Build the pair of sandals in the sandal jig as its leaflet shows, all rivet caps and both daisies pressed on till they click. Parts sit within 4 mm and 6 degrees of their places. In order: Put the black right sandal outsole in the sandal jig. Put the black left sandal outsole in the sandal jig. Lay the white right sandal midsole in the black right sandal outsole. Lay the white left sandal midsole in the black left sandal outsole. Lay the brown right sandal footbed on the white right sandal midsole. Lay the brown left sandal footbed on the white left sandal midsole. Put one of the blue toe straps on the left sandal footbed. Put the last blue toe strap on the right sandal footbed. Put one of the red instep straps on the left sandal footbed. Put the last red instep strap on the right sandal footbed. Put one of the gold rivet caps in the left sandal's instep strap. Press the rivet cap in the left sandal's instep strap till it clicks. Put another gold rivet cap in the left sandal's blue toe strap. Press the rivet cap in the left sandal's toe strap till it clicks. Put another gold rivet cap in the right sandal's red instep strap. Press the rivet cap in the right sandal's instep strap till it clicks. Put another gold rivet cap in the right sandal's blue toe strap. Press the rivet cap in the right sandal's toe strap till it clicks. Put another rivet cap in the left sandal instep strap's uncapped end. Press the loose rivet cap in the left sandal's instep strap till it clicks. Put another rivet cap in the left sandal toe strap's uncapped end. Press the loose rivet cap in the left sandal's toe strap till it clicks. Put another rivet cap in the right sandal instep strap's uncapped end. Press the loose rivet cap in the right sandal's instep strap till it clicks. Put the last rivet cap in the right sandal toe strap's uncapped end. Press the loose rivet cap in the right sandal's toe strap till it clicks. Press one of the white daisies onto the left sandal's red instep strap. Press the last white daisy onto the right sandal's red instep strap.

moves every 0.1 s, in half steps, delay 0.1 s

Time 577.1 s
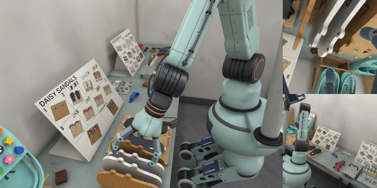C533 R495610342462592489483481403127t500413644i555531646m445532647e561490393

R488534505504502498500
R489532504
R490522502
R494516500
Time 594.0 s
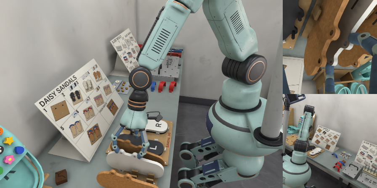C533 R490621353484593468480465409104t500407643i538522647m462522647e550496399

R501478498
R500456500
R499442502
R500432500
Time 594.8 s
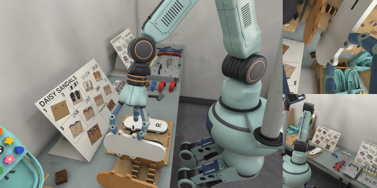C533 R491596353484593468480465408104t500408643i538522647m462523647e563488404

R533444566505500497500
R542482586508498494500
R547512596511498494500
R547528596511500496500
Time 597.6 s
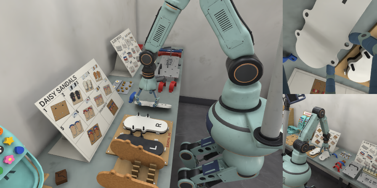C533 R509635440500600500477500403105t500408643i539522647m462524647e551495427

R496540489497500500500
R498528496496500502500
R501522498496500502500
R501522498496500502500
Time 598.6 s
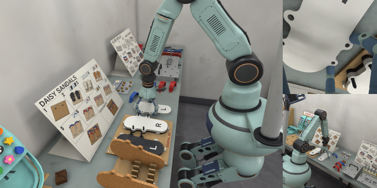C533 R509645438499600496477496403105t500408643i538522647m462523647e542503429

Rt500513503
Rt500513501
Rt500514500m501500499
Rt500515500i499500500
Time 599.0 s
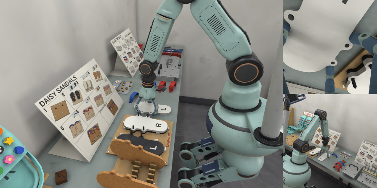C533 R509645438499600497477497403095t500423647i539522647m460523647e542503429

Rt500509501i494497499m506496499
Rt500510502i489493498m512491498
Rt500510501i487491497m514490497
Rt500510501m513491497
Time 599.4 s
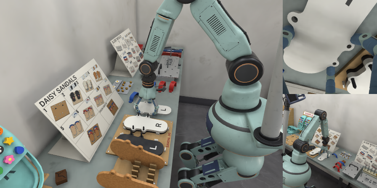C533 R509645438499600497477496403091t500430646i538524647m460525647e542503429

Ri489494498m511493498
Ri489495498
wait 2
R500494500
R498486499
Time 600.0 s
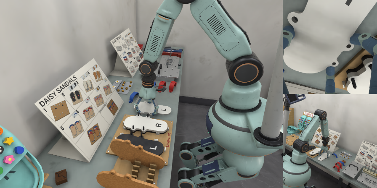C533 R509645438499600497477496403090t500431646i538523647m461524646e542503429

R498478499i488496498m512495498
R498470496
R495452478498500499500
R489438454
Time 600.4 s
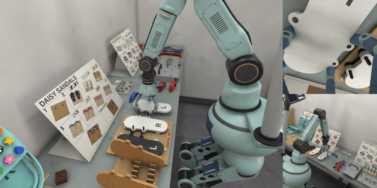C533 R508639437499600496477496403090t500432646i537524647m461525646e546500428

R480446428500502500500
R475464407
R473482400
R471490396497502500500t500508501i488496498m513495498
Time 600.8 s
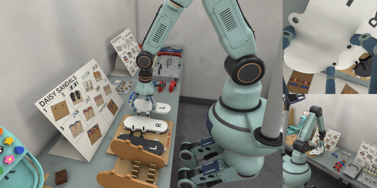C533 R504629420499600497476497403090t500432646i537524647m461525646e552494420

R472494397
R474492396
R472494397498502499500
R472496394
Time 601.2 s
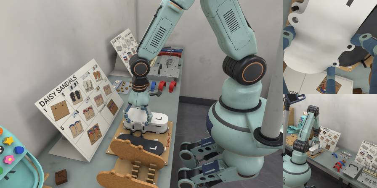C533 R497627397499600497475496403090t500432646i538525647m461526646e550495411

R472498397
R475504407497502500500
R482518432
R490526460
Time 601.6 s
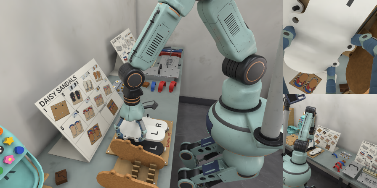C533 R491628376499600496474496404091t500432646i538525647m461526646e545499401

R496518483
R498506496
hold
hold
R500504503
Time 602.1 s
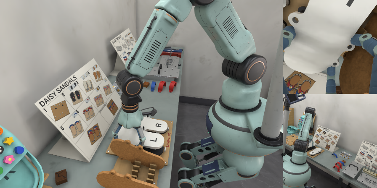C533 R490631372499600496474496404091t500432646i537525647m461526646e542502398

R500508503
R502510501499498502500
R502510501
R500510503
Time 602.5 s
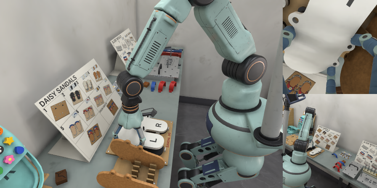C533 R490632373499600495474495403091t500432646i537525647m461526646e542502398

R500512500
R500512500
R500510500
R500510500
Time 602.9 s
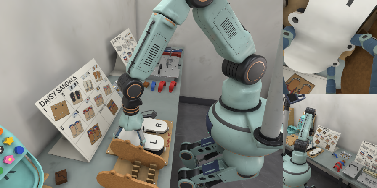C533 R491635373499600495475495403091t500432646i537525647m461526646e540504398

R500512500
R500512500
R500510500
R500510500
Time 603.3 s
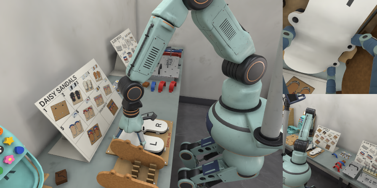C533 R490638373499600495475495403091t500432646i538525647m461526646e539505397

R500512500
R500512500
R500510500
R500510500
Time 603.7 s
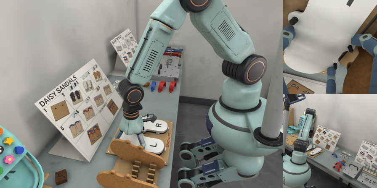C533 R491640373499600495475495403091t500432646i538525647m461527646e537507397

hold
hold
hold
Rt500503501i505503500m495503500
Rt500502501
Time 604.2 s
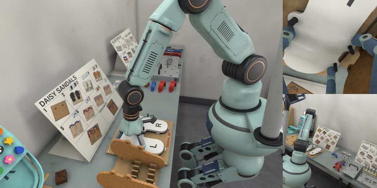C533 R491641373499600495475495403091t500432646i537526647m461527647e537507397

Rt500503502i505503500m495503500
Ri505503500m494502500
Ri505502500m496502500
Rt500501501i503502500m498501500
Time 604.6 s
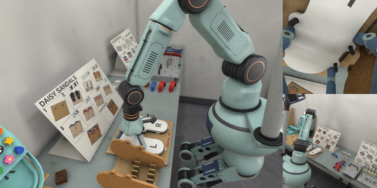C533 R491641373499600495475495403101t500432647i543529647m455530647e537507397

Rt500499500i501501500
Rt500497500m501500500
Rt500495499
Rt500494498
Rt500497499i501499500m500499500
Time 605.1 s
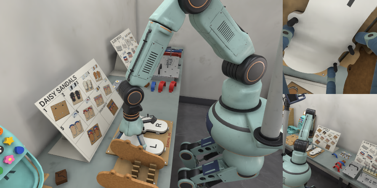C533 R491641373499600495475495403105t500428647i545531647m454531647e537507397

Rt500500501i502498500m499498500
R500498500t500497501i503498500m498498500
R500480500t500496501m498498500
R500460500t500494499
R500436500t500493498
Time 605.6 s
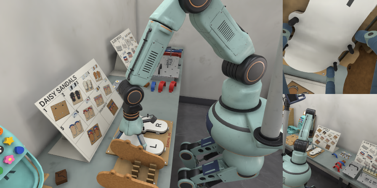C533 R490640373499600495475495403109t500423647i547528647m453529647e538506397

R501416498t500492498i501500500
R503406497500500503500
R507408492502500507500t500494498
R517410480503500515500t500496498
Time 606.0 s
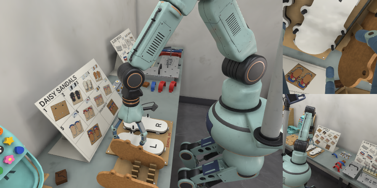C533 R491623373497600495475495403116t500414645i548528647m452528647e548497400

R529422467502498525500
R536450455501498535500t500499500
R539484452501498538500t500501500
R530510459501498530500
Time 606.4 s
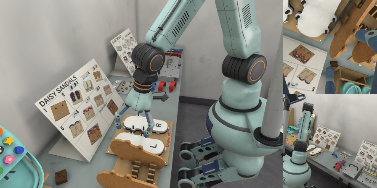C533 R496607366479598497477492403118t500410643i548528647m452528647e564487403

R518526476498498517500t500501500
R509520489t500501500
R503506497499500502500
hold
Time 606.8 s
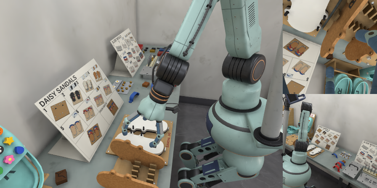C533 R500610360464593497480489403117t500411643i548528647m452528647e566487400

Rt500499500
R497504500t500501501
R492516503496498502500
R486530507492496501500t500499500
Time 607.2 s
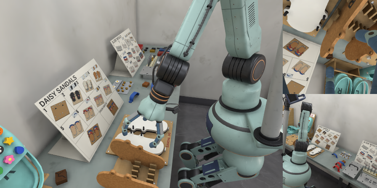C533 R499610360464593497479489403117t500412644i548528647m452528647e566487400

R486536507493496499500
R489534504
R490526502499500502500t500498499
R493516502t500498499
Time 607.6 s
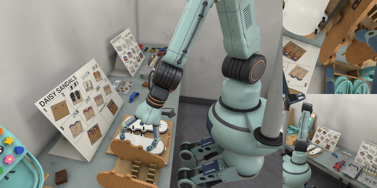C533 R497617361464593492482485403118t500411644i548528647m452528647e560489399

R497508500
hold
R500500500
hold
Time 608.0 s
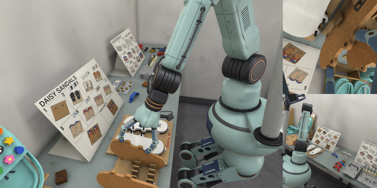C533 R496619361463593492482484403119t500409643i548528647m452528647e559490398

Ri492495500m508495500
hold
Ri492495500m508495500
Ri493496500m507496500
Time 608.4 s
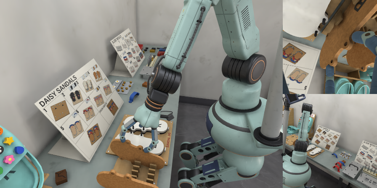C533 R496619361463593492482484403110t500409643i542524647m458524647e559490398

Ri493496500m507496500
Rm508496499
Rt500499500i493496500m509497499
Ri492497499
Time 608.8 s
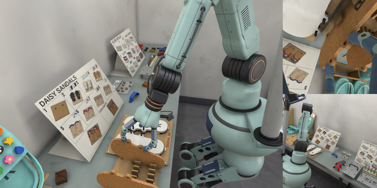C533 R496619361463593492482484403104t500409643i539521647m461521647e559490398

Ri490497499
Ri490499499
Ri489500499
Ri488501499
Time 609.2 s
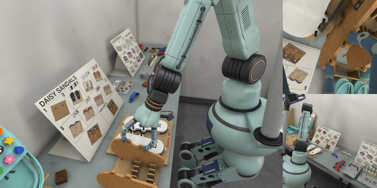C533 R496619361463593492482484403103t500408643i537520647m461521647e559490398

hold
R499496502
R499478502
R500458500
